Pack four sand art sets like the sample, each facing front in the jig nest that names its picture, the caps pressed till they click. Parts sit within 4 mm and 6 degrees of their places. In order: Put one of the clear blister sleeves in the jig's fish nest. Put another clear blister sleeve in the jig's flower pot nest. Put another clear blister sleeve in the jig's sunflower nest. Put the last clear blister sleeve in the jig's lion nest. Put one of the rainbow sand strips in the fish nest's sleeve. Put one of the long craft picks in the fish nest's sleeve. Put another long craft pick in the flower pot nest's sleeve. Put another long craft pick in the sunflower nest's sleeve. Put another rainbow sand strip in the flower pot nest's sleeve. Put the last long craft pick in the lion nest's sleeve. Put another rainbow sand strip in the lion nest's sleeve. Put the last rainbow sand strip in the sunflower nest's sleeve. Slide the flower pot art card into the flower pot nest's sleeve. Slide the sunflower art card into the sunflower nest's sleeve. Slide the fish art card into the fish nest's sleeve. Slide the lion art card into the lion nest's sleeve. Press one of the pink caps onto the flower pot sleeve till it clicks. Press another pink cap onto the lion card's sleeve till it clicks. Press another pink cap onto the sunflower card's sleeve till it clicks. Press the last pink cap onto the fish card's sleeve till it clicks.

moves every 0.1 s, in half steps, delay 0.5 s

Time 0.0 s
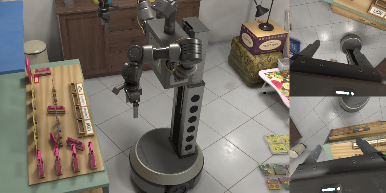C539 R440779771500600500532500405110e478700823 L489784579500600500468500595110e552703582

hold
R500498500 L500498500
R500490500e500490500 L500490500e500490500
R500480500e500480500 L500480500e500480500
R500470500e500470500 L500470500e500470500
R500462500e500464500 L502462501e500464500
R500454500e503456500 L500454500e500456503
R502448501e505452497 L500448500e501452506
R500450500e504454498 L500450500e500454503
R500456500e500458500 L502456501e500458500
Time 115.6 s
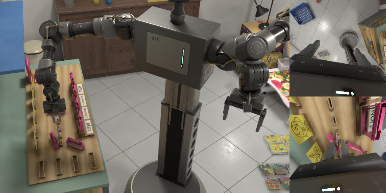C539 R389829605500600500596500527020e386724654 L590721488500600500413500549110e635640533

R500524503
R500526503500502500500
R502520501
R500510500
R500504500
hold
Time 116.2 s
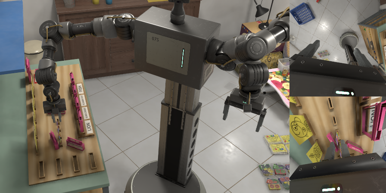C539 R389830605500600500597500526020e386725654 L590721488500600500413500549110e635640533

R500500500500500500480
hold
hold
hold
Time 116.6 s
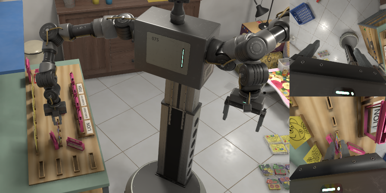C539 R389834605500600500597500525020e386727653 L589721488500600500413500549110e635640533

hold
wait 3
R502494501
R502484501
R500476500
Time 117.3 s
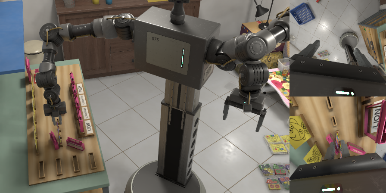C539 R389834605500600500597500525008e386727653 L590721488500600500413500549110e635640533

R500474500
R507468501
R515460504
R528452507
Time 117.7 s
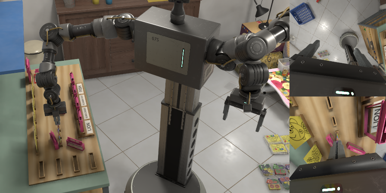C539 R389833605500600500597500525003e386726654 L589721488500600500413500549110e635640533

R541446509
R556440513501498498500
R567430515
R569430516500498497500
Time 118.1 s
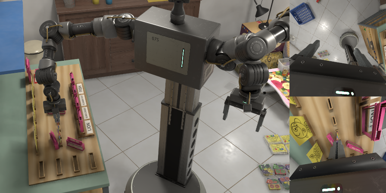C539 R390827605500600500597500525003e386723656 L590721488500600500413500549110e635640533

R563438514
R550452511501498498500
R537464508e496478492
R522478504
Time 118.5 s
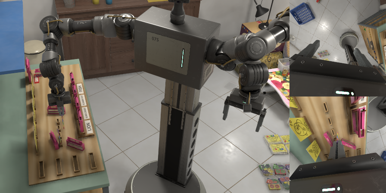C539 R397817607500600500597500526003e386720659 L589721488500600500413500549110e635640533

R510490503
hold
R500500500
hold
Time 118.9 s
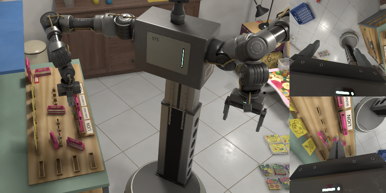C539 R410804610500600500596500527003e386716662 L590721488500600500413500549110e635640533

hold
hold
hold
hold
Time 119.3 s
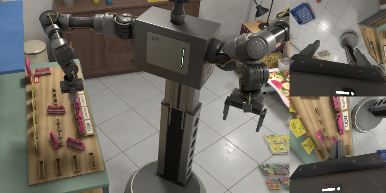C539 R413801611501600500596499527003e386714661 L590721488500600500413500549110e635640533

R509500502
R515500504
R519502505e499494489
R519502505499498502500e499492489
R519502505e500494487
R516506505e500494487
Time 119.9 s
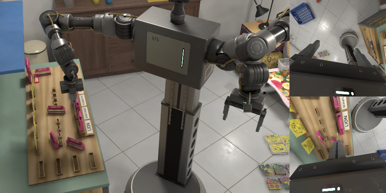C539 R413801611501600500596499527003e386714661 L590721488500600500413500549110e635640533

R510518503e499498489
R503526502
R499520502
R500508500
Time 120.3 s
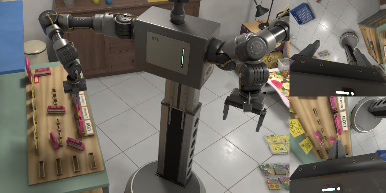C539 R418802612500600500596500528003e385713658 L590721488500600500413500549110e635640533

hold
hold
hold
hold
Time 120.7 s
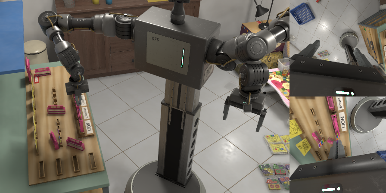C539 R419805612500600500596500528003e385713657 L590721488500600500413500549110e635640533

R499522502
R499546502
R500568500
R500576500
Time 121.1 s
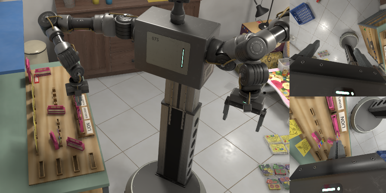C539 R419806612500600500596500528003e385714657 L590721488500600500413500549110e635640533

R502574501499500504500
R505564504
R506546502499500504500
R502528501
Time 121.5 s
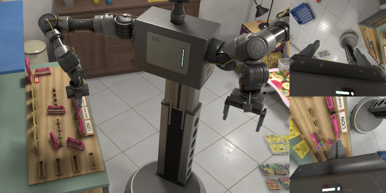C539 R419814612500600500596500528003e385718655 L590721488500600500413500549110e635640533

R500514500499500502500
hold
hold
hold
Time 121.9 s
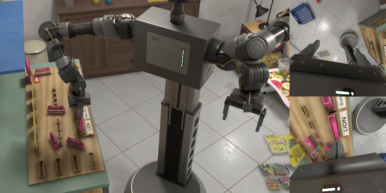C539 R419828613498600500596502528003e386725651 L590721488500600500413500549110e635640533

R503498500500500500517
hold
R500500500
hold
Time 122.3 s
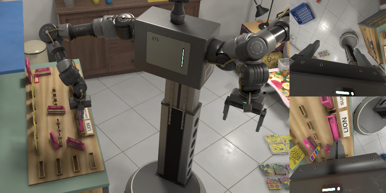C539 R419830613497600500596503528003e386726651 L590721488500600500413500549110e635640533

hold
hold
R500496500
R500484500
R500470497
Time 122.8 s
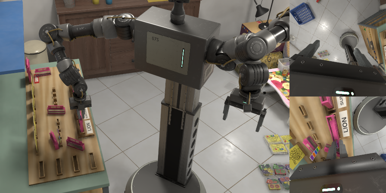C539 R419829613497600500596503528020e386726651 L590721488500600500413500549110e635640533

R490468490e494476501
R478472480e494476498
R459480468501502498500e495480496
R446488455e496482486
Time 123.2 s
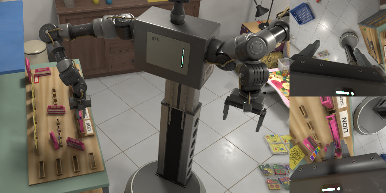C539 R419829613497600500596503528020e386726652 L590721488500600500413500549110e635640533

R432508444501502498500
R424526435500502497500
R429530439500502497500
R440526450
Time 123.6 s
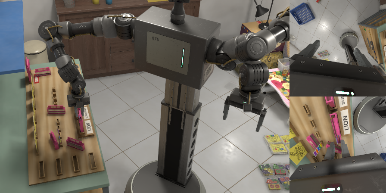C539 R416823610497600499596503528020e385721651 L590721489500600500413500549110e635640533

R454520461500502500500
R467514474
R483506486
hold
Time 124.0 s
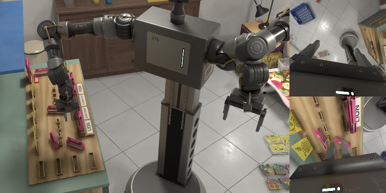C539 R402825598499600500597501526020e385722644 L590721488500600500413500549110e635640533

hold
R502500501
hold
hold
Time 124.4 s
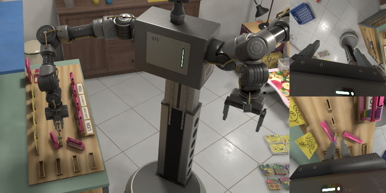C539 R393829590500600500597500525020e386723639 L590721488500600500413500549110e635640533

hold
hold
hold
R499510502
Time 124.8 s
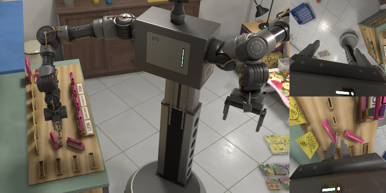C539 R393829590500600500597500525020e386724639 L590721488500600500413500549110e635640533

R499522502501500498500
R500526500
R500520500
R502512501
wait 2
R500498500500500500480
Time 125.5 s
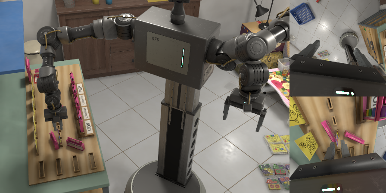C539 R393832591500600501597499525020e386726638 L590721488500600500413500549110e635640533

hold
R498500499
hold
hold
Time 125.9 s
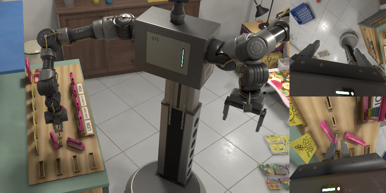C539 R393834591500600501597499525020e386726638 L590721488500600500413500549110e635640533

hold
R500498500
R500490500
R500480500
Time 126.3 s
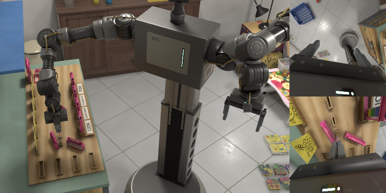C539 R393834590500600501597499525003e386726637 L590721488500600500413500549110e635640533

R502476501
R502474504
R503468512
R506462525e494472533
R511462544e495472549
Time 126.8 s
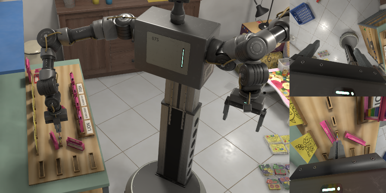C539 R393833590500600501597499525003e386726638 L590721488500600500413500549110e635640533

R516464561500498500500e497476562
R521462577e500476584
R522456589e506476596
R523454594e512476601
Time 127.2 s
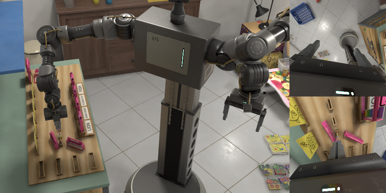C539 R393827592500600501597500525003e385721642 L590721488500600500413500549110e635640533

R524450595
R524452595501498498500
R524454593
R520460582
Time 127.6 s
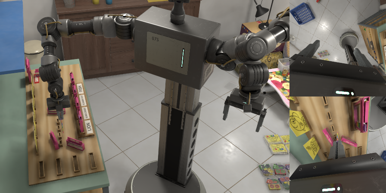C539 R397819606500600500597500526003e385716659 L590721488500600500413500549110e635640533

R517466569
R513476551500498500500
R508482535
R504490518
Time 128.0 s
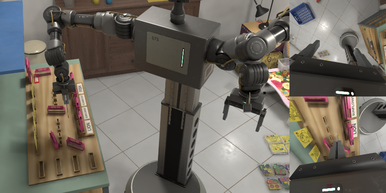C539 R402808626500600500596500527003e391712681 L590721488500600500413500549110e635640533

hold
hold
hold
hold
